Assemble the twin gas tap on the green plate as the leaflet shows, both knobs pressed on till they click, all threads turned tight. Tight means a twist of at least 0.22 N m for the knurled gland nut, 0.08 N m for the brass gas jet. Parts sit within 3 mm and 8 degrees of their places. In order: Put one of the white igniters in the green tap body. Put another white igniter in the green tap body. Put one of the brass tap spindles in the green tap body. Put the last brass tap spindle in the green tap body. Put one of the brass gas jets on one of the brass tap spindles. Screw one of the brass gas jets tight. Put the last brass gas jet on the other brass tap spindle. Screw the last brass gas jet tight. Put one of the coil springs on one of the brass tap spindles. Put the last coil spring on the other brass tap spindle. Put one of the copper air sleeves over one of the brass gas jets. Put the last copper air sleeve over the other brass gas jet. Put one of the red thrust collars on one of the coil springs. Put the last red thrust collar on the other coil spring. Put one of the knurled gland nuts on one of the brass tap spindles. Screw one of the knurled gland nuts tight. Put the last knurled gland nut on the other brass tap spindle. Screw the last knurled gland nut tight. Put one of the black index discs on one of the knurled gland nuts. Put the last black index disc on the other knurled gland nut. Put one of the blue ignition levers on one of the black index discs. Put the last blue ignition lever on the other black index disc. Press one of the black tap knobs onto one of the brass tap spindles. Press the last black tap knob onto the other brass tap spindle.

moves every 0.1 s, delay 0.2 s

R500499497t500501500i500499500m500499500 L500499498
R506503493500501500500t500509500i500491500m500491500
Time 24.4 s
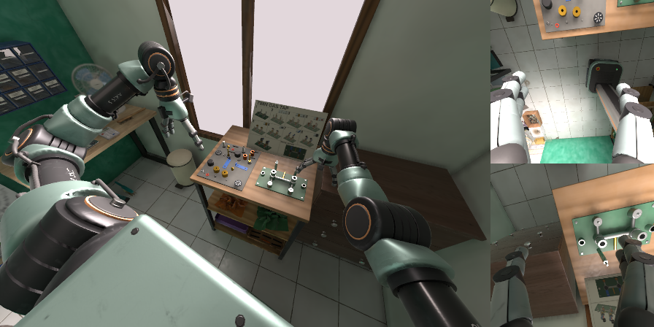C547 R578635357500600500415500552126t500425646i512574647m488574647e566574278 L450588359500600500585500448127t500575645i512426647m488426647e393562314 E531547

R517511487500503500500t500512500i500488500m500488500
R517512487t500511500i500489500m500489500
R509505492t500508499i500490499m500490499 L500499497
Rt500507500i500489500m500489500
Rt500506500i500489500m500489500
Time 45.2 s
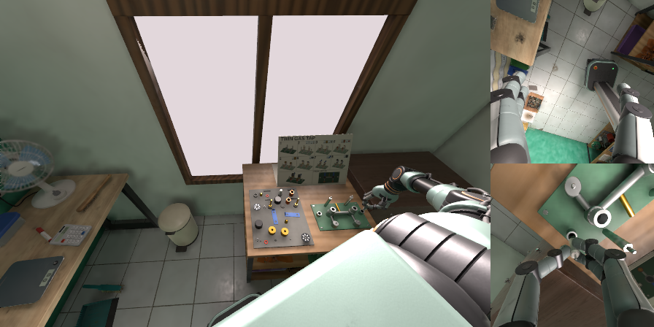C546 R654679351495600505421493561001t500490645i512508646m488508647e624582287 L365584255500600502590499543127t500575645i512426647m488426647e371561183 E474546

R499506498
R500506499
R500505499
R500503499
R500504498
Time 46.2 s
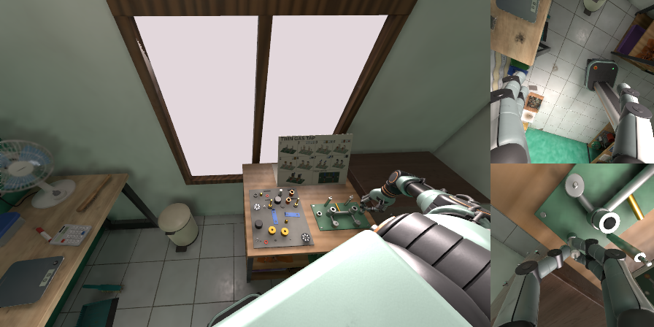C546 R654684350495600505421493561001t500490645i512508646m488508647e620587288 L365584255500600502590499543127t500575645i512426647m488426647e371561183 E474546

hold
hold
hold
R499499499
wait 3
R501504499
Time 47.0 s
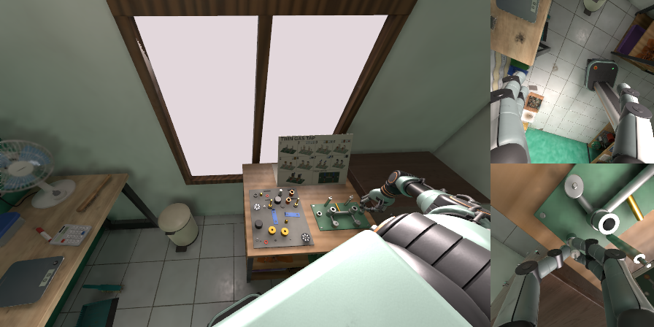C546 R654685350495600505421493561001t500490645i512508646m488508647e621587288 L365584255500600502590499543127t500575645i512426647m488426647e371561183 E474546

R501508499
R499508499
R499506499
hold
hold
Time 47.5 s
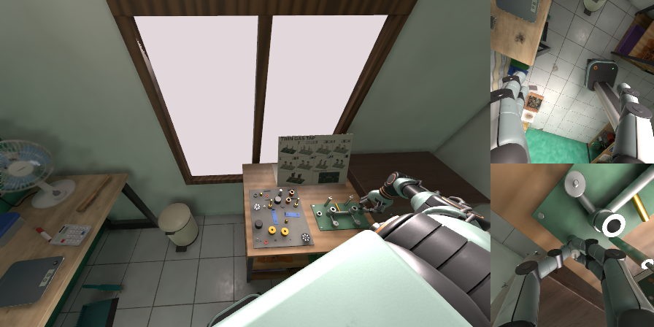C546 R654688350495600505421493561001t500490645i512508646m488508647e618590289 L365584255500600501590499543127t500575645i512426647m488426647e371561183 E474546

hold
Rt500510496i500492497m500492497
Rt500503498i500499498m500498498
Rt500495500i500507500m500506500
Rt500492501i500509500m500508500
Rt500492501i500509501m500509500
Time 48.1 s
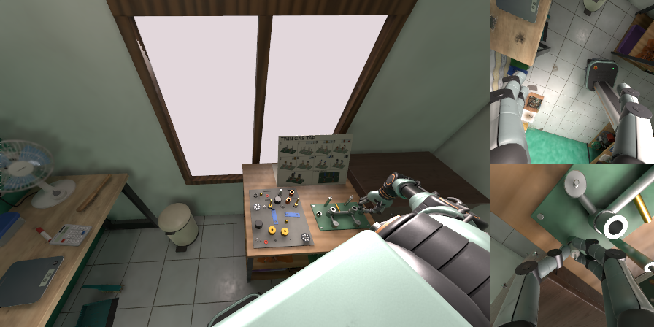C546 R654688350495600505421493561004t500489644i512509646m488510646e617591290 L365584255500600501590499543127t500575645i512426647m488426647e371561183 E474546

Rt500495501
Ri500502500m500502500
hold
R501494499
R501485499
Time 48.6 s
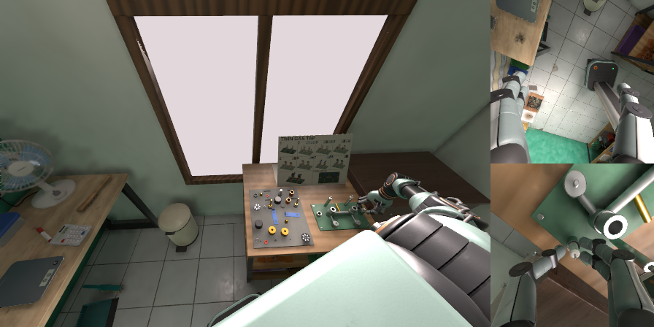C546 R654688350495600505421493561019t500481646i512517646m488518646e617591290 L365584255500600502590499543127t500575645i512426647m488426647e371561183 E474546

R500477499501500500500i500501500m500501500
R498472499
R494473500
R490480501
R491489501
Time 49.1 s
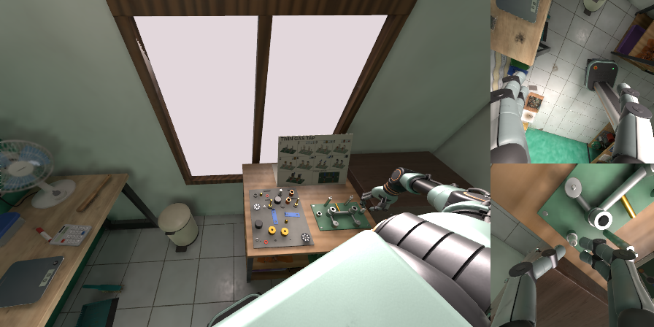C546 R653677351495600506421493561019t500481646i512518646m488518646e626576287 L365584255500600502590499543127t500575645i512426647m488426647e371561183 E474546

R496495500
hold
hold
hold
hold
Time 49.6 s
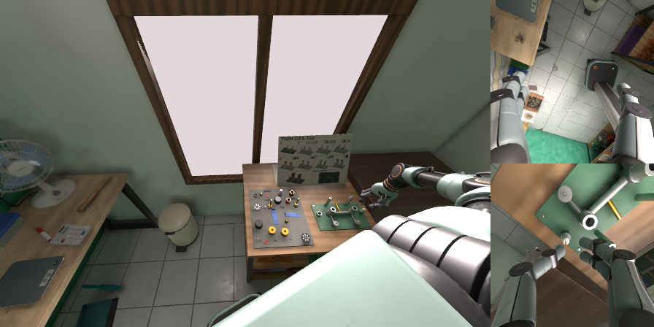C546 R651674351495600505421493561020t500481646i512518646m488518646e627570289 L365584255500600502590499543127t500575645i512426647m488426647e371561183 E474546

hold
L500498499e500498500
R500500499e497510495 L500493499e500494500
Re495513494 L500488498e500489501
Re493512496 L500485498e500486500
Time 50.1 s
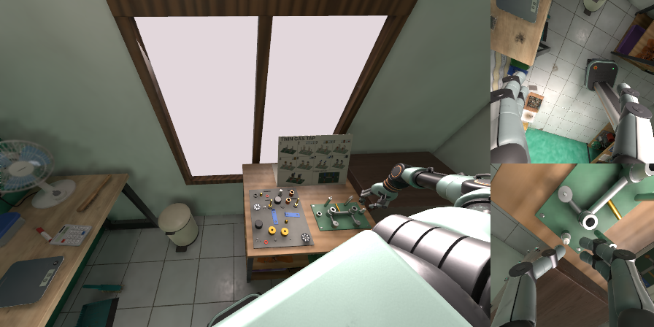C546 R651675351495600506421493561020t500481646i512518646m488518646e627571288 L365584255500600502590499543127t500575645i512426647m488426647e371561183 E474546

R500500499500500500500e491510498 L500484498e500484500
Re490508501 L500484499e500484500
R499499499e489505502 L500483499e500484500
Re490502503 L500485499e500485500
Re491501504 L500487498e500488500
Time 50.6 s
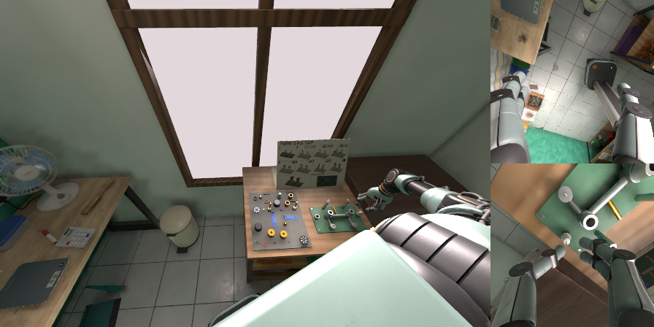C546 R651685351494600505421492561020t500481646i512518646m488518646e621586287 L364584255500600502590499543127t500575645i512426647m488426647e371561183 E474546

Re493500503 L500490498e500491500
R501498499 Le500496500
hold
hold
hold
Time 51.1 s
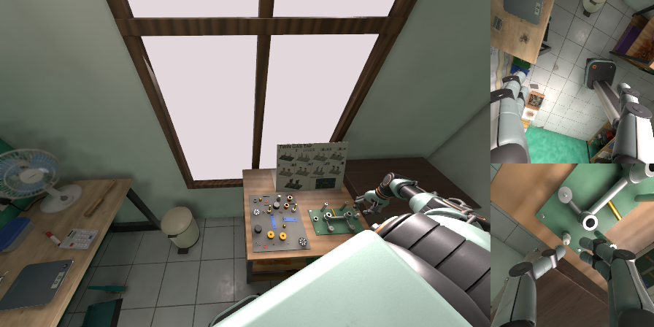C546 R651688351495600505421492561020t500481646i512518646m488518646e619591288 L364584255500600501590499543127t500575645i512426647m488426647e371561183 E474546

hold
R489493502
R475487505
R459485507
R447486510500499500500
R442490512499499500500
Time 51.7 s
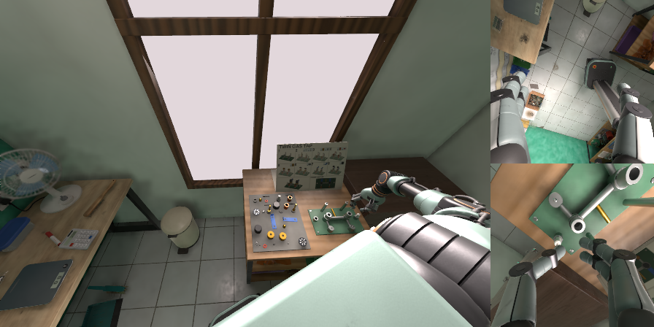C546 R640684353495600505421493561020t500481646i512518646m488518646e623584286 L364584255500600502590499543127t500575645i512426647m488426647e371561183 E474546

R438492515
R440495516
R440498515
R440500516
R440501516500499500500
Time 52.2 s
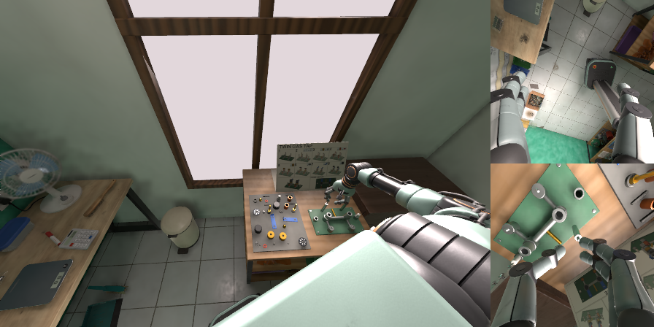C546 R611681360495600504420494560020t500481646i512518646m488518646e622587286 L365584255500600501590499543127t500575645i512426647m488426647e371561183 E474546

R440503517
R440505518
R441507518
R441510517
R448514516500499500500
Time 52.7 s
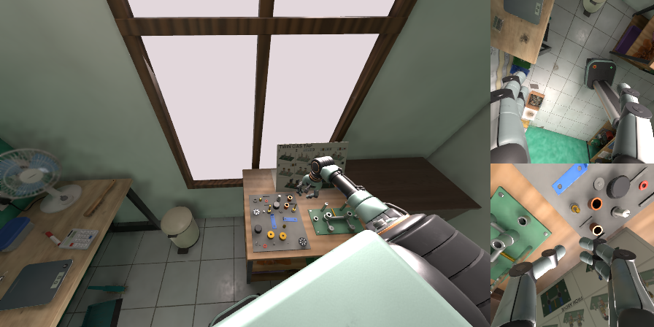C546 R575684371495600504420494559020t500481646i512518646m488518646e596613292 L365584255500600501590499543127t500575645i512426647m488426647e371561183 E474546

R456516514
R468517509
R484516504500500500500
R494510501
R500502500
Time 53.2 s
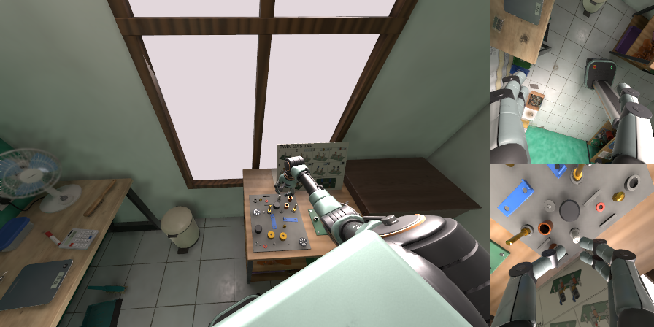C546 R554693378495600503419494559020t500481646i512518646m488518646e574619299 L365584255500600502590499543127t500575645i512426647m488426647e372560182 E474546

hold
hold
hold
hold
hold
R502500500
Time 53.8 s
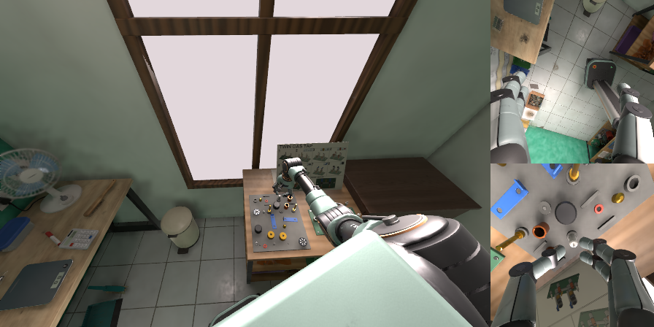C546 R554694378495600503419494559020t500481646i512518646m488518646e573619300 L365584255500600502590499543127t500575645i512426647m488426647e371560182 E474546

hold
hold
hold
R501505499
R500511499
R500515499
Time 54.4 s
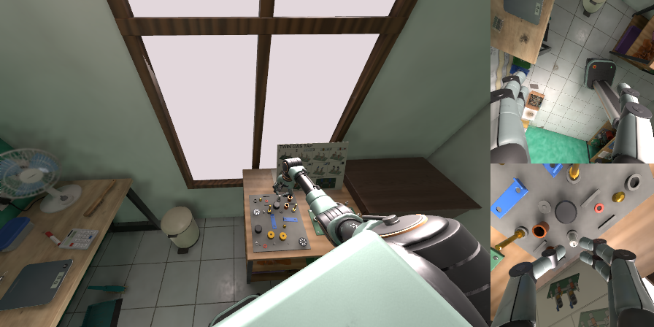C546 R554694378495600503419494559020t500481646i512518646m488518646e573619300 L365584255500600502590499543127t500575645i512426647m488426647e371560182 E474546

R500516499
R501512499
R501506499
R501502499
hold
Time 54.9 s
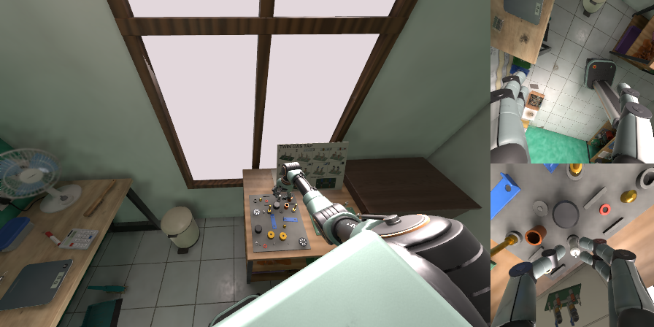C546 R554701378495600503419494559020t500481646i512518646m488518646e570619301 L365584255500600502590499543127t500575645i512426647m488426647e371560182 E474546

hold
Rt500504500i500497500m500496500
Rt500505500i500496500
Rt500505500i500496500m500496500
Rt500505500i500496500m500495500
Rt500505500i500496500m500495500
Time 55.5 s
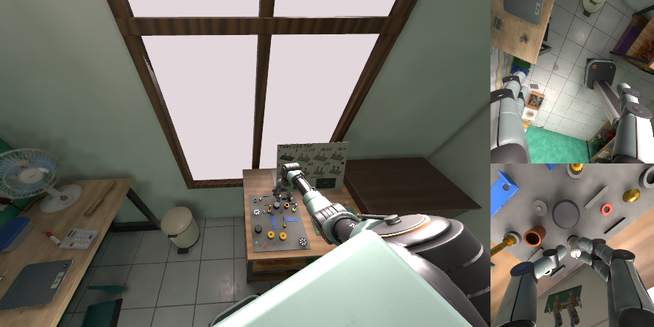C546 R554702378495600503419494559015t500484646i512516646m488516646e570619301 L365584255500600502590499543127t500575645i512426647m488426647e371560182 E474546

Rt500505500i500496500
Rt500505500i500496500m500495500
Rt500501500i500499500m500499500
Rt500506497i500496498m500496498
Rt500510494i500493496m500492496
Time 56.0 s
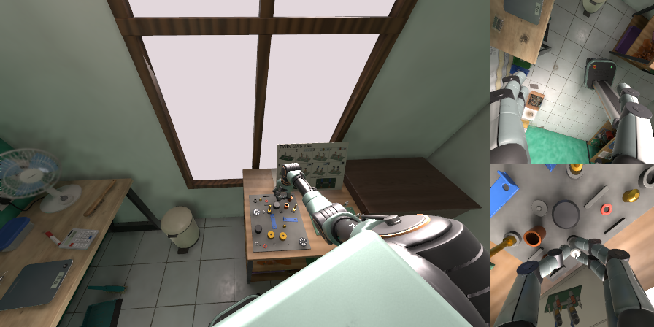C546 R554702378495600503419494559005t500490646i512512647m488512647e570619301 L365584255500600502590499543127t500575645i512426647m488426647e371560182 E474546

Rt500513493i500490496m500490495
R500497500
R500494500
R501489499
R501486499m500491497
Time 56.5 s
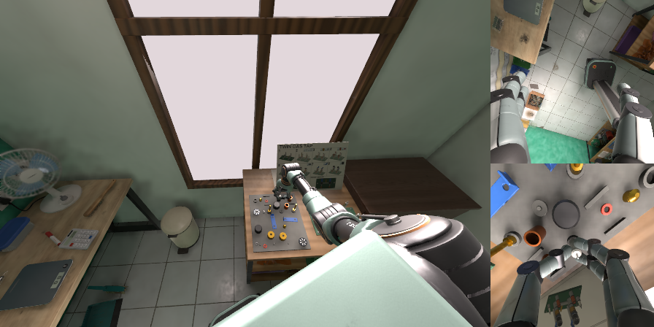C546 R554701378495600503419494559001t500492645i512510646m488510646e570619301 L365584255500600502590499543127t500575645i512426647m488426647e371560182 E474546

R501483499
R501483499
R501486499
R501490500
hold
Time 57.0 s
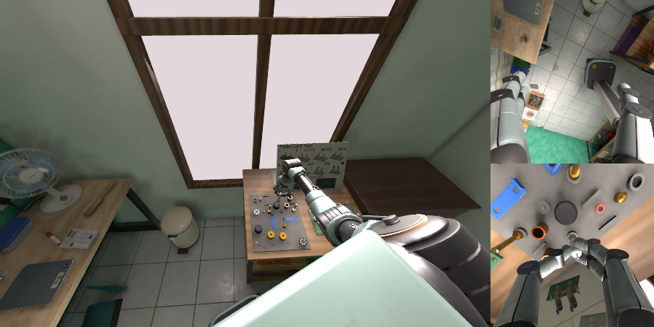C546 R554694378495600504419494559001t500492645i512510646m488510646e573619300 L365584255500600502590499543127t500575645i512426647m488426647e371560182 E474546

hold
hold
R511495495
R523492490501499501500
R537493485501497501500
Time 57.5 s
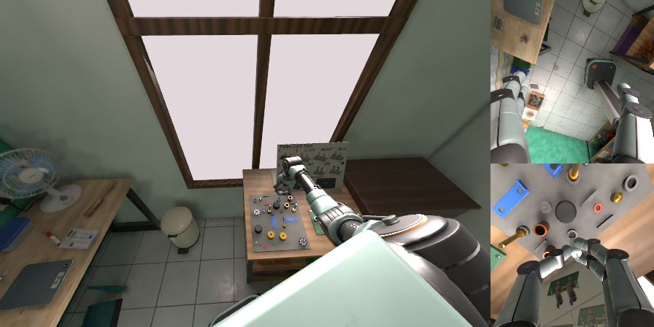C546 R554692378495600503419494559001t500492645i512510646m488510646e575619299 L365584255500600502590499543127t500575645i512426647m488426647e371560182 E474546

R548496481501496501500
R552499478501496502500
R552502475500496502500
R550503470500496501500
R545504467501497501500
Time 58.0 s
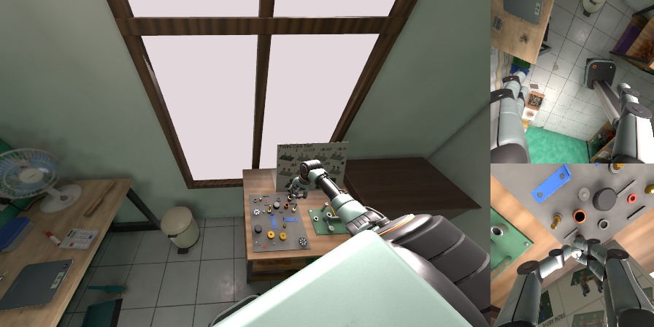C546 R574690370493600505416492554001t500492645i512510646m488510646e594615291 L365584255500600502590499543127t500575645i512426647m488426647e371560182 E474546

R539505464501497501500
R529505465500497502500
R519504471
R511503479
R504502489
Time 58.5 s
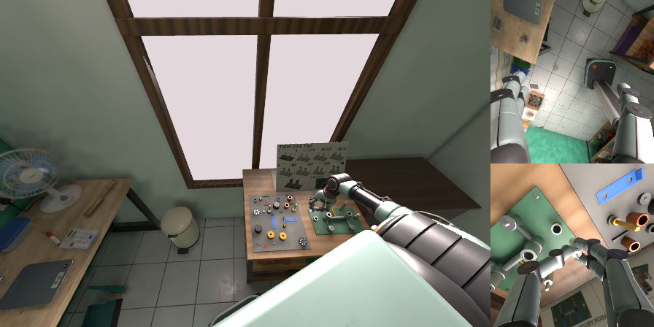C546 R597693351491599505413490549001t500492645i512510646m488510646e618597279 L364584255500600502590499543127t500575645i512426647m488426647e371561183 E474546

hold
hold
hold
R501504498501499500500
R501508498
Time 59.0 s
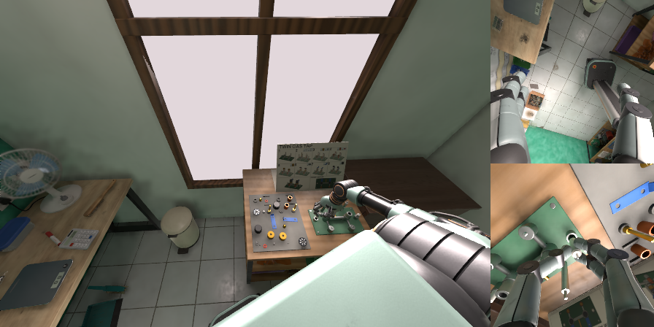C546 R599694347490599505413489549001t500492645i512510646m488510646e620595278 L365584255500600502590499543127t500575645i512426647m488426647e371561183 E474546

R500507498
R500504499
R500505499
R500505499
hold
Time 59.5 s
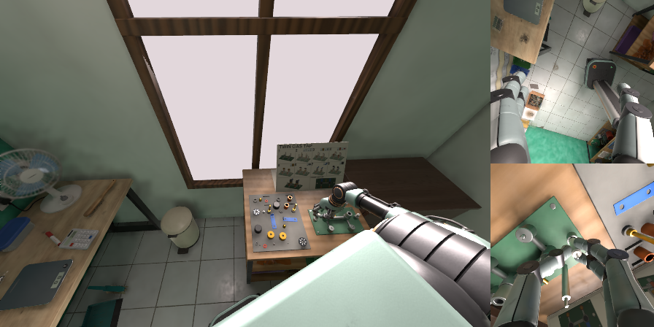C546 R599697347490599505413489548001t500492645i512510646m488510646e618599277 L365584255500600502590499543127t500575645i512426647m488426647e371561183 E474546

hold
hold
R501504500
R501509500
R500509499
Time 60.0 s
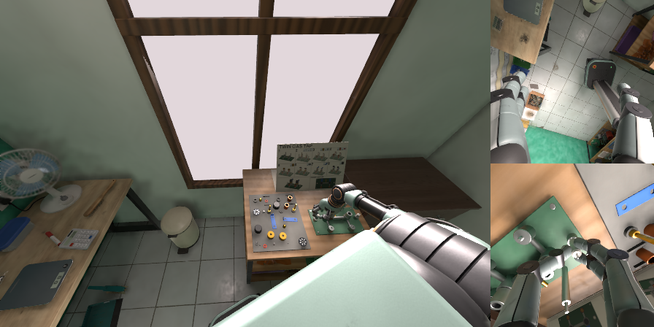C546 R599698347490599505413489548001t500492645i512510646m488510646e617600276 L365584255500600502590499543127t500575645i512426647m488426647e371561183 E474546

R500506499
hold
hold
hold
Rt500511495i500492497
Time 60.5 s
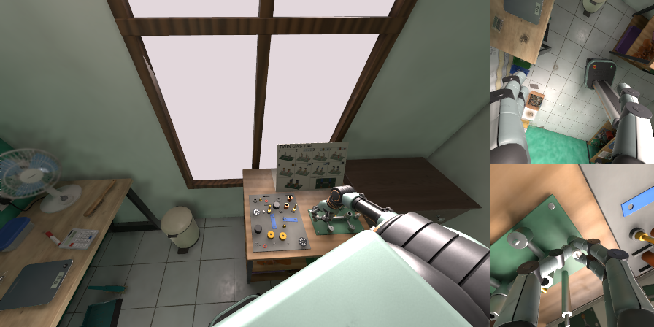C546 R599702347490599505413489548001t500492645i512510646m488510646e614603276 L365584255500600502590499543127t500575645i512426647m488426647e371561183 E474546

Rt500506497i500496498m500495498
Rt500497499i500502499m500502499
Rt500491501i500506501m500506501
Rt500490501i500507501m500507501
Ri500507501m500507501
Rt500497500i500504500m500504500
Ri500501500m500501500
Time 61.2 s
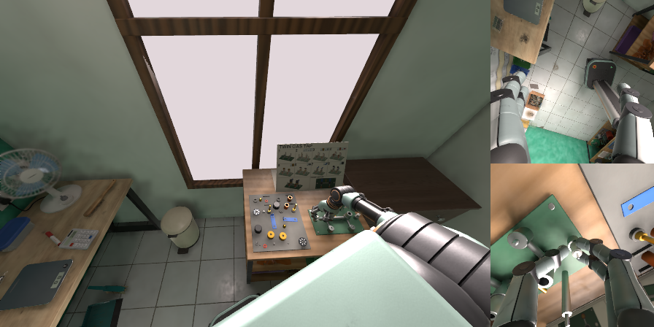C546 R599702347490599505413489548015t500483645i512516647m488515647e614603276 L365584255500600502590499543127t500575645i512426647m488426647e371561183 E474546

R500497499
R501487500i500499500
R500474500
R491463502500498500500
R479458504500497501500
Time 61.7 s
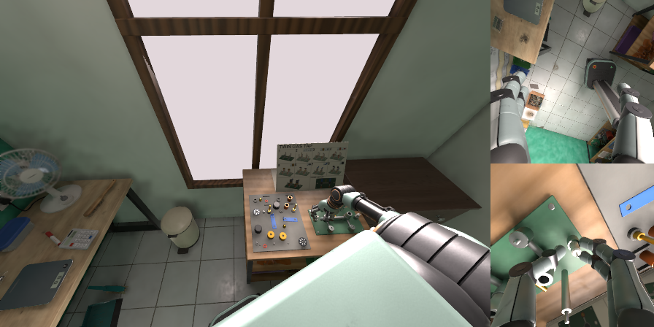C546 R599700347490599505413489548018t500482645i512518647m488518647e616601276 L365584255500600502590499543127t500575645i512426647m488426647e371561183 E474546

R462468507500496501500
R446481510500494501500
R439492513501494502500
R437499514501494502500
R437506513501494501500
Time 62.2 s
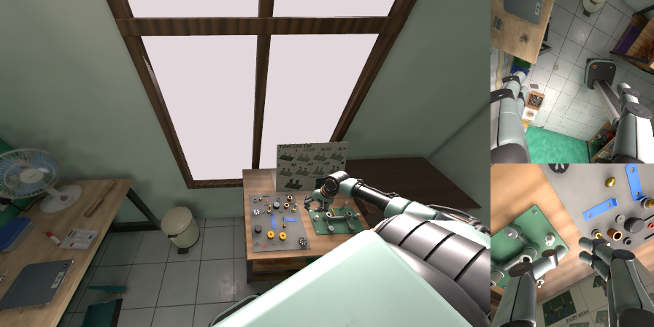C546 R580683351489599505410488541018t500482645i512517646m488517647e615601280 L364584255500600501590499543127t500575645i512426647m488426647e371561183 E474546

R438509512501494501500
R442510511500495501500
R448510511500496500500
R461508508501497500500
R475504505501498500500
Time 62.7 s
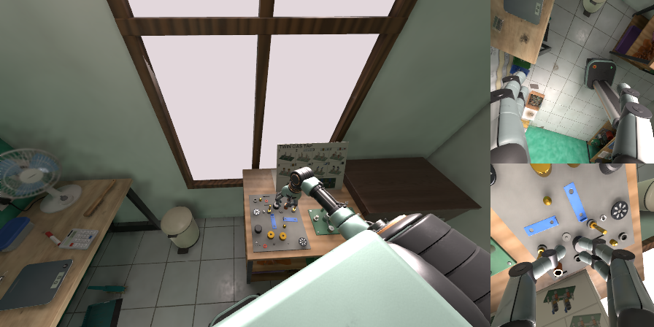C546 R550687358486599505406485532018t500482645i512517646m488517647e589622282 L365584255500600502590499543127t500575645i512426647m488426647e371561183 E474546

R488502501
R498500500
R502500499
hold
R501501499
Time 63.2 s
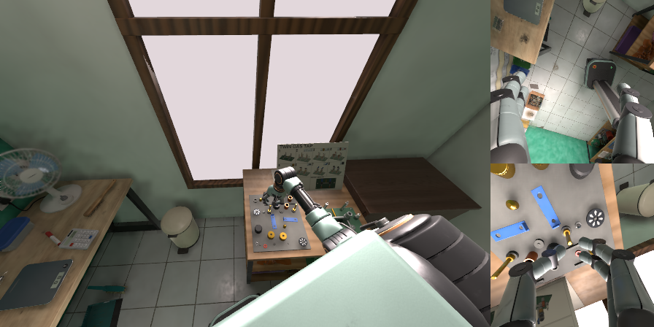C546 R537689360486599505405486529018t500482645i512517646m488517647e575626284 L365584255500600502590499543127t500575645i512426647m488426647e371560182 E474546

R502506499500500501500
R502511499
R502515500
R501517500
R501517500
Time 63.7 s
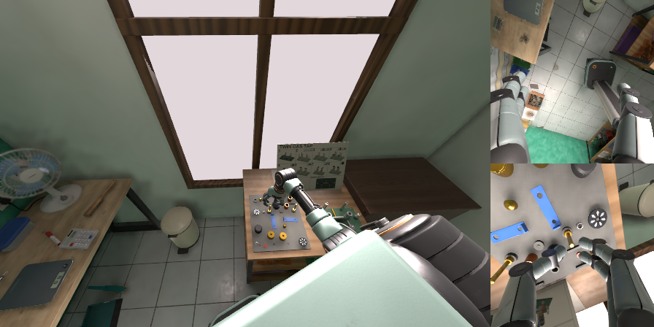C546 R537692360486599505405485529018t500482645i512517646m488517647e575626284 L365584255500600502590499543127t500575645i512426647m488426647e371560183 E474546

R501516500
R501511499
R501506499
R501502499
hold
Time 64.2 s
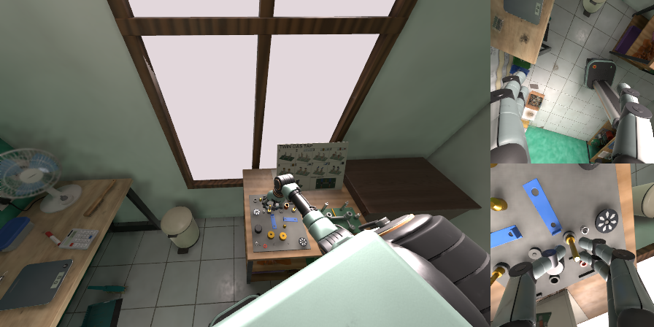C546 R537701360485599504405485529018t500482645i512517646m488517647e572627284 L365584255500600502590499543127t500575645i512426647m488426647e371560182 E474546

hold
Rt500503500i500496500m500495499
Rt500504500i500495500
Rm500495500
Rt500504500i500495500m500496500
Rt500504500i500495500m500496500
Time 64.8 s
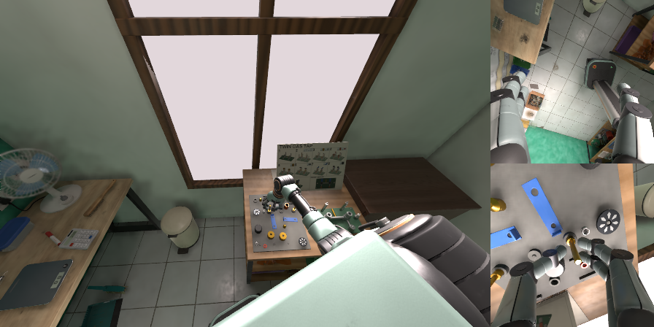C546 R537702360485599505405485529013t500484645i512515647m488514646e572627284 L365584255500600502590499543127t500575645i512426647m488426647e371560183 E474546

Rt500504500i500495500m500495500
Rt500504500i500495500m500495500
Rt500504500i500495500m500495500
Rt500501500i500499499m500499500
Rt500503499i500496498m500498499
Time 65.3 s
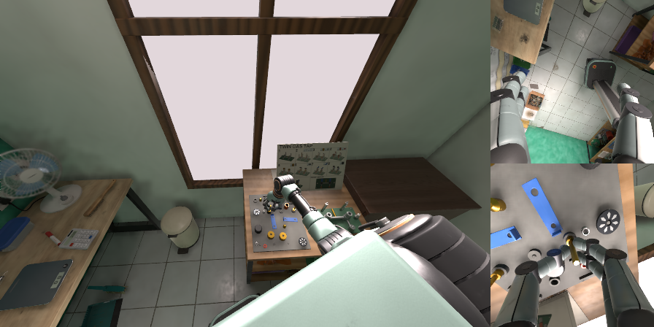C546 R537702360485599505405485529002t500489645i512509647m488508647e572627284 L365584255500600502590499543127t500575645i512426647m488426647e371560183 E474546

R501500500t500507496i500493496m500496497
Rt500508495i500492496m500495497
Rt500508496
R501497499i500491496m500497499
R501494499i500491497
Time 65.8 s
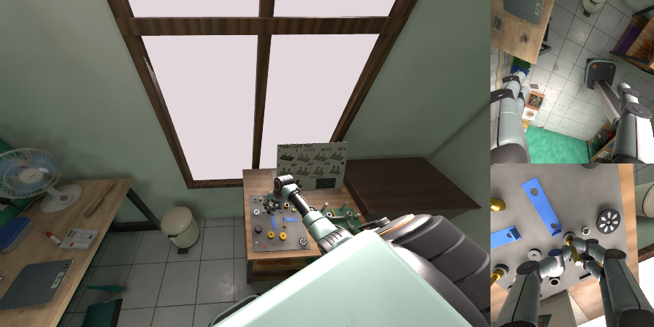C546 R537702360485599505405485529000t500492644i512508646m488503644e572627284 L365584255500600502590499543127t500575645i512426647m488426647e371560183 E474546

R501489499
R501486499
R501484499
R501483500
R501486500
